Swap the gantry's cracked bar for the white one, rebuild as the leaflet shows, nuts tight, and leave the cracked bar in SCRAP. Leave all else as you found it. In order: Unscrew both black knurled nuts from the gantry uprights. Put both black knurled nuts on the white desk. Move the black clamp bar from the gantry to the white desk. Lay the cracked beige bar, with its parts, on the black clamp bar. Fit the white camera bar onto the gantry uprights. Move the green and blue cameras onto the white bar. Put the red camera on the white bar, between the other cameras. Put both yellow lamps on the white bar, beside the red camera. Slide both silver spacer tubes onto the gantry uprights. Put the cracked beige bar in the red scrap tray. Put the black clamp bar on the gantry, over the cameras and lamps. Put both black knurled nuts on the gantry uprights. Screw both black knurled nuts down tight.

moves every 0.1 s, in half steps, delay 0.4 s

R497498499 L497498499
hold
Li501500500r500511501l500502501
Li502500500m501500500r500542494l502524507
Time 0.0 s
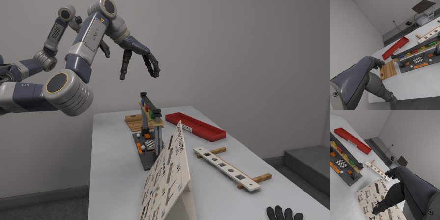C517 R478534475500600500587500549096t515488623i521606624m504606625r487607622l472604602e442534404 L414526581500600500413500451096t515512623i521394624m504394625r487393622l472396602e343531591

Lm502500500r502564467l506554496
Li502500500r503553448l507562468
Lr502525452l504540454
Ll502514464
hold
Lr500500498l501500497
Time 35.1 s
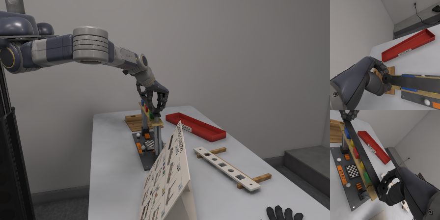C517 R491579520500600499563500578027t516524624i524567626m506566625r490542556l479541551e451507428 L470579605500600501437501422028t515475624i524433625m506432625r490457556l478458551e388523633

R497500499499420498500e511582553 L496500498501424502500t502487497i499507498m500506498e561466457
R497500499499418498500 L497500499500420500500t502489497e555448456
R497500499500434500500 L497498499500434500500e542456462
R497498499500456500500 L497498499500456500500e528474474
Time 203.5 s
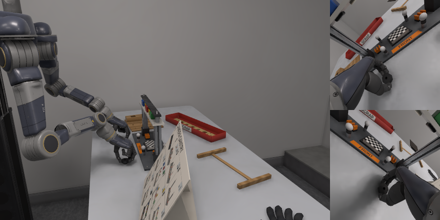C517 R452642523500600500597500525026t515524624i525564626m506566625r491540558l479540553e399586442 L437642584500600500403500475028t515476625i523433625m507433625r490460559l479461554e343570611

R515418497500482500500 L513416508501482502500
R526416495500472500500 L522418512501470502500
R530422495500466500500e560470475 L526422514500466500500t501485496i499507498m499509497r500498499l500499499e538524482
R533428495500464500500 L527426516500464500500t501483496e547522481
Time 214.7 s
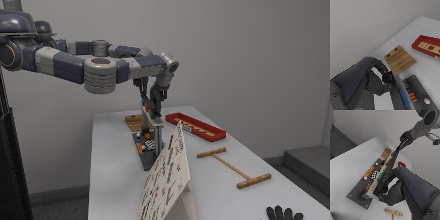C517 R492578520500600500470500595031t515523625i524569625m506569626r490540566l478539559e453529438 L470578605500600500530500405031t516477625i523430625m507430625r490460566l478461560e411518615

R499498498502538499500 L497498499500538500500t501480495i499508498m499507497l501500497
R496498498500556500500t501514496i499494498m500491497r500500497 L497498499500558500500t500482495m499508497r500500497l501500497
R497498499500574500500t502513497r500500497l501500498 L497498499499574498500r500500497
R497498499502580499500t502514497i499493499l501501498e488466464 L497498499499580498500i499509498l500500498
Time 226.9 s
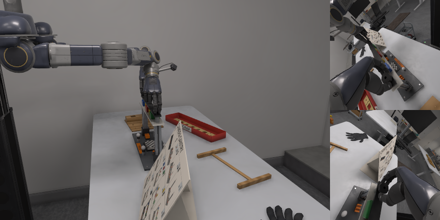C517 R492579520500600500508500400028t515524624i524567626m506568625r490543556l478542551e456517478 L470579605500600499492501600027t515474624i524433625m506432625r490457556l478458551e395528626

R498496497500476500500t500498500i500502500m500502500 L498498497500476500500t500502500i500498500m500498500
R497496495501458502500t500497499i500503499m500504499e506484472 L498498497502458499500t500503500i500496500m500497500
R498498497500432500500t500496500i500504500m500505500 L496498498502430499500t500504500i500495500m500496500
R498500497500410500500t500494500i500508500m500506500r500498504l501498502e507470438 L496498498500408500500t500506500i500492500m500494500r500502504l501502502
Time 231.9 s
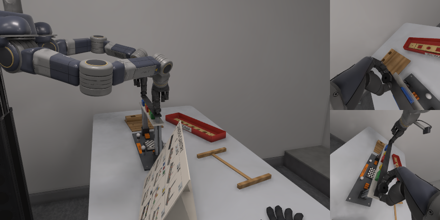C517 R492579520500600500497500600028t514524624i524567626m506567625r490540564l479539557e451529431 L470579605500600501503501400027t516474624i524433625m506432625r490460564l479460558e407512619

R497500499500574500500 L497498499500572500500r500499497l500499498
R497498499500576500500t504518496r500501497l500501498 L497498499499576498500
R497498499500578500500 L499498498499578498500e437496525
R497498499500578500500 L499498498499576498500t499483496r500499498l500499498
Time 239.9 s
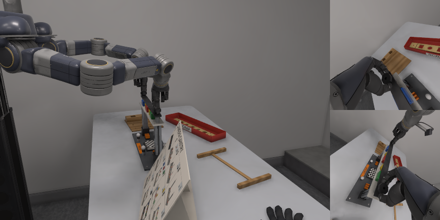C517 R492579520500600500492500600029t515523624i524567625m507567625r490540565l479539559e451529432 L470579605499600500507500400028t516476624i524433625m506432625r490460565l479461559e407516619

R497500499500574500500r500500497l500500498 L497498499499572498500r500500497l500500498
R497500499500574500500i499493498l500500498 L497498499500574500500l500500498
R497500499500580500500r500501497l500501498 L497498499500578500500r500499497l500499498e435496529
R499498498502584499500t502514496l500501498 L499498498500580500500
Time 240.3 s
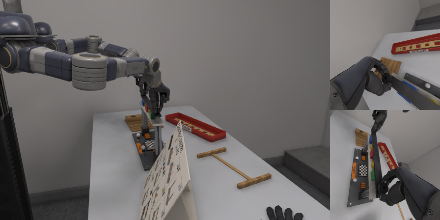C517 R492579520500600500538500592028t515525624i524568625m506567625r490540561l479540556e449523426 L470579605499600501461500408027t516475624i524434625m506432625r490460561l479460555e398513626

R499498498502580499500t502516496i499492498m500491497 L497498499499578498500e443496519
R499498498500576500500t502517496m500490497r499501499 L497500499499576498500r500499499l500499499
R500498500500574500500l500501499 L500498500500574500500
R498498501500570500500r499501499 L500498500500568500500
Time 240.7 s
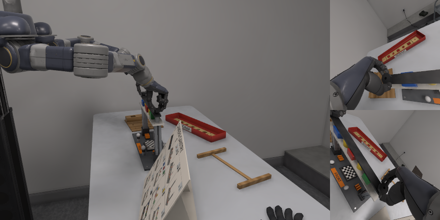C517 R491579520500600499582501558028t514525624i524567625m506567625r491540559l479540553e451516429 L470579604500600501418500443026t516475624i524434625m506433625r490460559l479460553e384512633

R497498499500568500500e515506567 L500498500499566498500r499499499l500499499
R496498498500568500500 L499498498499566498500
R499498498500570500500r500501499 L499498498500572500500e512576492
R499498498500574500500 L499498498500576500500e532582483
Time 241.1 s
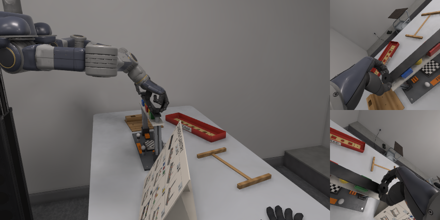C517 R492579520500600500600500503027t514525624i524567625m506567625r490541557l478541552e455519441 L470579605500600501400500497026t516475624i524434625m506433625r490459557l478459552e373511636

R499498498500582500500e501510574 L499500498500584500500
R498500497500592500500e499482582 L498500497501594502500
R496500498500592500500e495460580 L498500497501594502500
R499498498500584500500e491468570 L498500497500584500500
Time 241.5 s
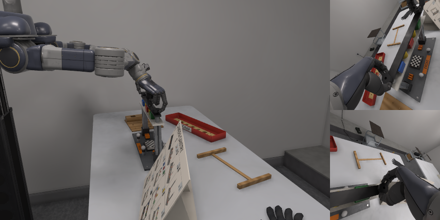C517 R491579520500600500588500453027t514525624i524567625m506567626r490542556l478542551e458521455 L470579605500600500411500546026t516475624i524434625m506433625r490458556l478458551e372522636

R499498498502564499500 L498498497500566500500
R498498497502540499500 L497498495501544502500
R498498497500520500500 L497498495501524502500
R498498497500508500500
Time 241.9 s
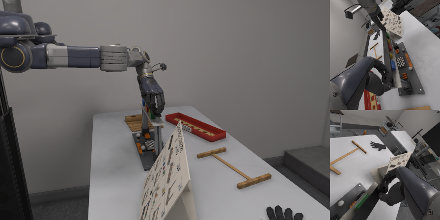C517 R491579520500600500542500409027t514525624i524567625m506567626r490542556l478542551e457518471 L470579605501600500457500591026t516475624i524434625m506433625r490458556l478458551e385528631

hold
hold
hold
hold
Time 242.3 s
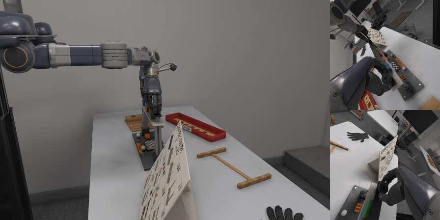C517 R492579520500600500508500400027t514525624i524567625m506567626r490542556l478542551e456517478 L470579605501600499491501600026t516475624i524434625m506433625r490458556l478458551e395527626

hold
R498496497 L497498495
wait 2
Rt503515496m500490496 Lt499484496i499506498r500499500
R498498497499498498500t501507498i499496499m500495498 L498498497502498499500t499492499i500503500m500504499
R498498497499492498500t499500500i500501500m500501500 L498498497502492499500t500501500i500499500m500499500r500501500
R498496497500476500500t500499500i500502500m500502500e503490491 L498498497500478500500t500502500i500498500m500498500r500501500
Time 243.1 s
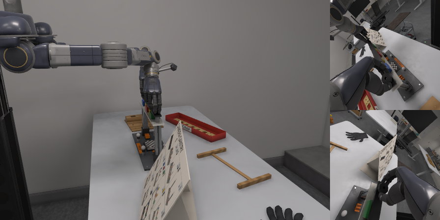C517 R492579520500600501508501400027t514525624i524567625m506567626r490542556l478542551e456518478 L470579605500600500492501600026t516475624i524434625m506433625r490458556l478458551e396527626

R498498497500458500500t499498500i500503500m500503500 L498498497500458500500t500502500i500497500m500497500
R498498497500432500500t500496500i500503500m500504500 L499498498500432500500t501503500i500496500m500496500e439508528
R498498497500412500500t500493500i500507500m500509500r500499502l500499502 L499498498500410500500t500506500i500492500m500493500r500501502l500501502
R497498495500406500500t500495500i500505500m500507500r500499503l501497503e506470429 L496498498500404500500i499492500r500501503l500501503e423494529
R497500495500408500500m500504500r500498507l501498505 L497498495499406498500t500503500i500495500r500501507l501502506
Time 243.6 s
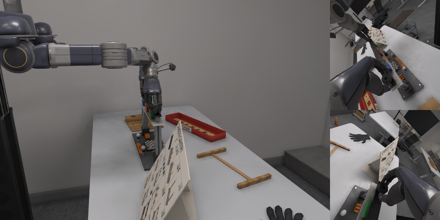C517 R492579520500600500516500401030t515523624i524569625m506568626r490542556l478542551e456517477 L470579604500600500484500599030t515477624i524433625m506431625r490458556l478458551e393528627

R498500497501414502500i500501500r500499506l500499503e496476426 L498496497499414498500i500498500l500501504
R499500498501422502500l500500502 L499496496499422498500
R499500498500428500500t501500500r500500502l500500502 L499498496500428500500r500500502l500500502
R499500498500430500500r500500502e487488437 L499500496500428500500r500500502e506474501
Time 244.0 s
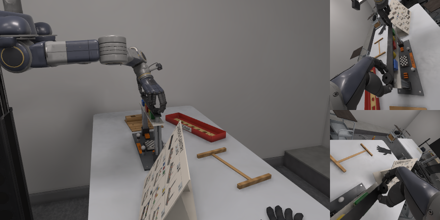C517 R492579520500600500569500428043t514518624i524575625m506576626r490542557l478540553e458511464 L470579605500600501431499572042t515482624i524426625m506425625r490459558l478459552e378529634

R498498497500430500500r500500502 L498500497500426500500r500500502
R498498497500426500500r500500502l501500502e481496436 L499498498500424500500r500500502l501500501
R499498498501418502500 L500496500499416498500
R499500498501414502500r500500501e477488443 L502498499499412498500
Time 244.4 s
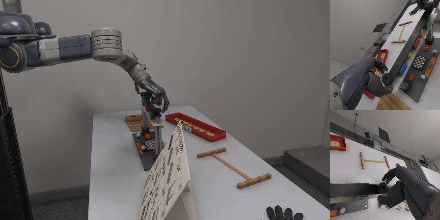C517 R491579520500600500597500474044t514517624i524576625m506577626r490540563l478539556e457508449 L470579604500600501404500527044t515483624i524424625m506424625r490460563l478460557e371521636

R499500498503422501500l500500501e481484460 L502498499500420500500l500501501
R499498498502432499500 L499498498500432500500
R500498500502438499500 L497500499500436500500e559502473
R500498500502438499500 L497500499501438502500
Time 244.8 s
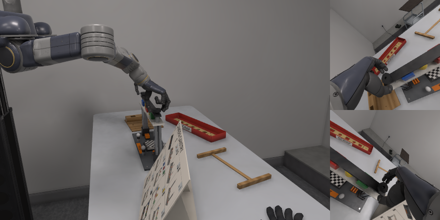C517 R491579520499600499593501537044t515517624i524576625m506577626r490540566l479539559e453506435 L470579604500600500407500464044t515483624i524424625m506424625r490460566l479460558e377519635

R499498498500436500500e497574485 L497498499501438502500
R497498499500436500500e499596498 L499498498500436500500
R497500499500434500500e503600519 L499500498500434500500
R497502499499428498500 L497500499500430500500
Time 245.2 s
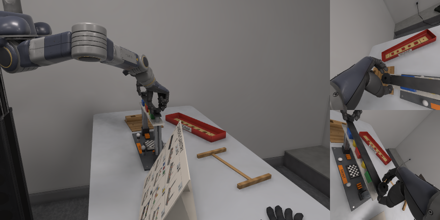C517 R491579520500600500561500579044t515517624i524576625m506577626r490540566l479539559e450506428 L470579604501600500439500421044t515483624i524424625m506424625r490460566l478461559e390521630

R497500499499436498500 L497500499500438500500e545494463
R496498501500454500500 L497500499500456500500e534474472
R496498501500474500500 L498496501500476500500
R497498499
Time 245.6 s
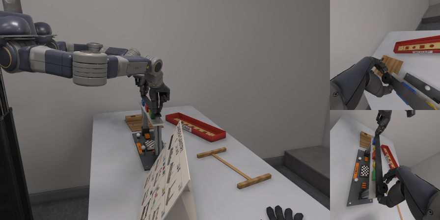C517 R492579520500600500518500598044t515517624i524576625m506577626r490540566l479539559e450524427 L470579604500600500483500401044t515483624i524424625m506424625r490460566l478461559e402523623

L496498498500498500500
hold
L497500499
L498500501
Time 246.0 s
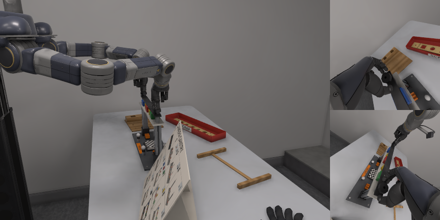C517 R492579520500600500482500598044t515517624i524576625m506577626r490540566l479539559e452528434 L470579604500600500518500402044t515483624i524424625m506424625r490460566l478461559e409520617

hold
R498500501 L498500504
hold
hold
hold
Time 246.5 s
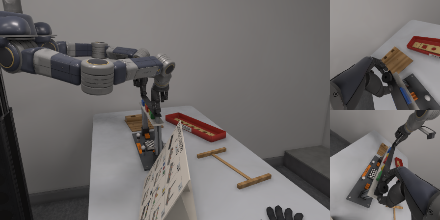C517 R492579520500600500482500598044t515517624i524576625m506577626r490540566l479539559e452528434 L470579604500600500519500402044t515483624i524424625m506424625r490460566l478461559e409521617

R497498499500502500500t500505500i500495500m500494500 L497498499500502500500t500495500i500505500m500505500e505490497
R497498499500504500500 L497498499500504500500e505482497
R497498499499504498500m500494500 L499498498500506500500t500495500i500505500m500505500e503482498
R497500499499504498500t500504500i500495500m500494500 L497498499500506500500t500495500i500505500m500505500e503484501
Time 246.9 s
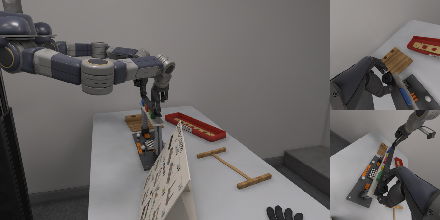C517 R492579520500600500482500598044t515517624i524576625m506577626r490540566l479539559e452528434 L470579605500600500519500402044t515483624i524424625m506424625r490460566l478461559e408521617

R496500498500506500500t500504500m500494500 L497498499500506500500i500505500m500505500e500490500
R499496498500506500500i500495500m500494500 L498496501500506500500t499496500i500505500m500505500e500498500
R499496498500508500500t500499500i500495500m500500499 L499498498500508500500t499500500i500505500m500500499e500498500
R496500501500512500500t500505499i499497499m500496498 L496502498500512500500i500505500e496496505
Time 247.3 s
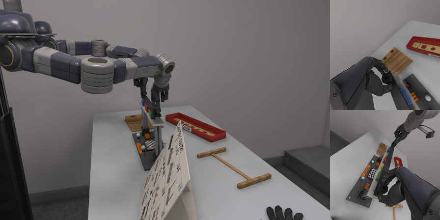C517 R492579520500600500484500599035t515521624i524571625m506571626r490540566l479539559e452528434 L470579605500600500516500401035t516479625i524428625m506428625r490460566l478461559e409518617

R496500498500526500500t501513497i499496498m500494497r500500497l500500498 L497500499499526498500t500494499i499502500m500503499
R499500498500542500500t502514497i499497499l501500497 L497498499500542500500t501487497i499504499m500507499r500500497l501500498
R499498498502556499500i499496499r500500497 L497498499500556500500t501488497m500506499
R496498498502568499500i499495499m499493498r500500497l501501497e492466477 L496498498500566500500t500487497i499505498m500506498r500500497l501499497
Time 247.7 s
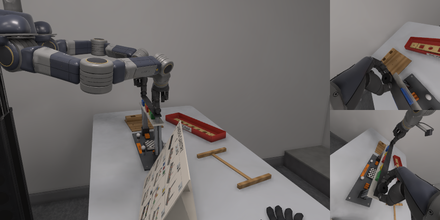C517 R492579520500600500489500599030t515523625i524567626m506567626r490540566l479539559e452528433 L470579605499600500511500401029t515477625i524433626m506432626r490460566l478461559e408516618

R494498499500572500500t502511498i499494499r500500497 L496498498500572500500i499506498m500507498r500500497l501499497e446498538
R497500499500572500500t502513497i499493498l500500498e502462496 L497498499499572498500t499486497r500500497
R497500499502572499500t502515496i499492498m500492497r500500497l500500498e503488501 L498498501499570498500t499485496i499507498m499508497r500500497l500500498e440498533
R497498499500574500500m500491497l500500498e513486523 L499498498500572500500t499483495i499508498r500500497l500500498
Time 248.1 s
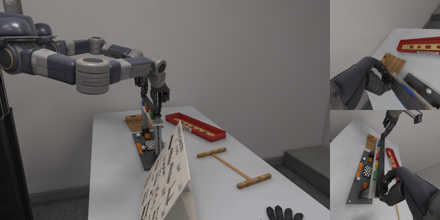C517 R492579520500600499512501599028t515524624i524568625m507567625r490540564l479539557e450526428 L470579605499600500488500401027t516475625i524434626m506432625r490460565l479461558e402514623

R497498499500578500500t502516496i499492498r500501497l500501498 L499498498500578500500t499482495m499509497l500500498
R498498501500580500500l500501498 L497498499499580498500r500499497l500499498e436494523
R498498501502578499500r500501498 L496498501499576498500l500499498
R498498501500574500500e524500566 L497498499500572500500
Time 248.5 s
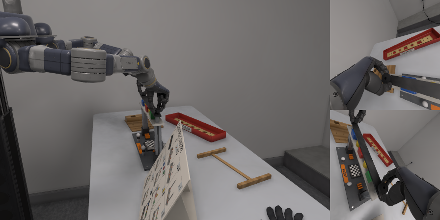C517 R491579520500600500566500575027t515525624i524567625m506567625r490540560l479540554e449519425 L470579605500600500434500425027t517475624i524434625m506433625r490460561l479460555e389513630

R499498498500572500500 L500498500500570500500
R499498498500570500500t503516496r499501499l500501499 L500498500499568498500r500499499l500499499
R497498499500568500500e515510569 L498498501499566498500
R497498499500568500500 L498498501500568500500
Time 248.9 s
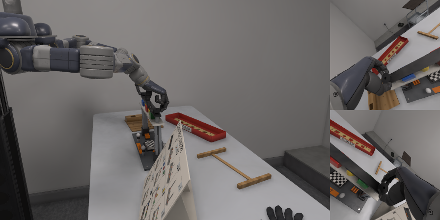C517 R491579520500600500596499527027t515525624i524567625m506567625r490541557l478541552e453519434 L470579604500600500404500473026t516475624i524434625m506433625r490459558l479459552e376512635

R497498499500572500500e508510574 L500498500500574500500t499483496r499499499e521586488
R499498498500578500500 L499498498498580501500
R499498498500586500500e501508581 L498500497499586503500
R498500497500592500500e499478585 L498500497501594502500
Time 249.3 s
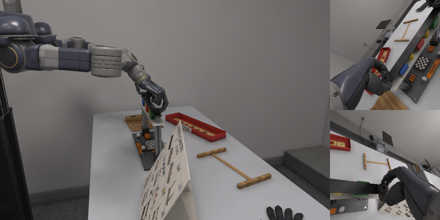C517 R492579520501600500597500476027t515525624i524567625m506567625r490542556l478542551e457520448 L470579605500600500403500524026t516475624i524434625m506433625r490458557l478458551e372515636

R498500497500588500500e495462580 L497500495498592501500
R499498498499578498500t502514496m500492497r500501500e491474570 L497500495498582501500
R499498498500558500500t502511498i499494499m500494498 L498498494500560500500t498483495r500499500
R499498498502538499500 L498498494501540502500
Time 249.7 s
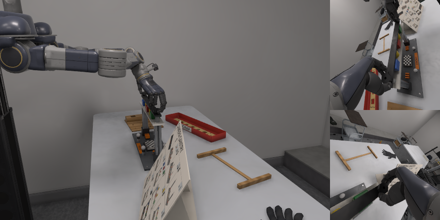C517 R492579520500600500567500426027t515525624i524567625m506567625r490542556l478542551e458522464 L470579605500600500432500573026t516475624i524434625m506433625r490458556l478458551e378528633

R498498497502518499500 L498498494501520502500
R498498497500506500500 L498498494499508503500
hold
hold
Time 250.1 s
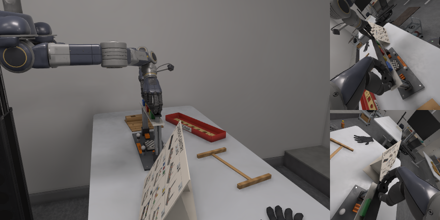C517 R491579520500600499516499401027t515525624i524568625m506567625r490543556l478542551e456517478 L470579605501600500483501599026t516475624i524434625m506433625r490458556l478458551e393528627

R499498498500496500500t501510498i499495499m500495499 L497498495500498500500t498486496i499506498m501508497
R499498498500490500500t500504499i500498499m500498499 L498498497500492500500t499494499i500503499m500503499
R498498497500476500500t500499500i500501500m500501500e503490486 L498498497501476502500t500501500i500499500m500499500
R498498497500458500500t500498500i500502500m500502500 L498498497503458501500t501501500i500498500m499498500
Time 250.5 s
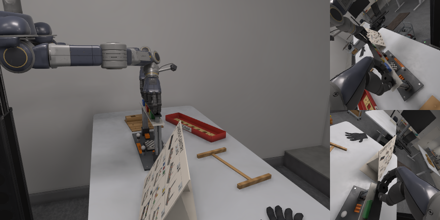C517 R491579520500600500507499400028t515525624i524568625m506567626r490543556l478542551e456518479 L470579605500600499493501600026t516475624i524434625m506433625r490457556l478458551e396527626

R498498497500434500500t499497500i500503500m500503500e509478456 L498498497502434499500t501503500i500496500m499497500
R498500497500414500500t499496500i500504500m500504500 L497498499500412500500t501503500i500496500m500496500
R498500497500406500500t499493500i500507500m500508500r500499502l500499503e505468427 L496498498500404500500t500507500i500490500m500492500r500502503l500501503
R498500497500406500500t500496500i500505500r500498506 L498498497500406500500t500505500i499491500m501494500r500503504e439484524
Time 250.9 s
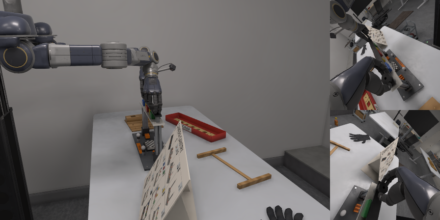C517 R492579520500600499517499401029t516524624i524569625m506568626r490543556l478542551e456517478 L470579605500600499484500599028t515476624i524434625m506432625r490457556l478458551e394528627

R498498497500414500500r500499505l501498506 L499496496499414498500i500495500m501497500r500502506l501502506
R498498497501424502500r500499503l501499504 L499498496499422498500l500501503
R498500497501428502500m500500499r500500502l500500503 L499500496499426498500i500501500l500500503
R499498498500428500500r500500502l500500502e487488434 L499498498500426500500r500500502l500500502
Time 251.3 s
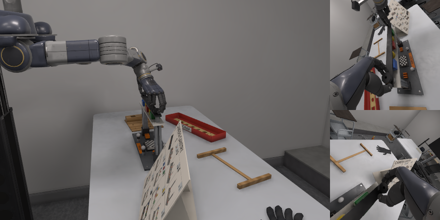C517 R492579520501600499569499427038t515520624i524574626m506572626r490543556l478542551e458511465 L470580605499600500432499573037t516480624i524428625m506427625r490457556l478458551e378530633

R499498498500428500500r500500502 L498498497500426500500t500499500r500500502e518482498
R499498498501424502500r500500502 L498498497500422500500r500500502
R498500497501416502500r500500502l501500501e477500433 L501498497500416500500r500500502l501500501
R498500497501416502500r500500502e477488443 L502498499500414500500r500500502
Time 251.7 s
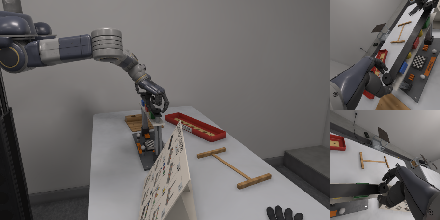C517 R491579520500600500596500473044t515517624i524577625m506577626r490541562l478540556e457508450 L470579605500600500404500528045t515483624i524423625m506424625r490460562l478460556e371522636

R499500498501426502500e483486463 L500498500502422499500
R500498500502434499500r500499501l500499501 L500498500502432499500l500501501
R500498500502436499500 L498500501500436500500
R499498498500438500500 L497500499498436501500e559504470
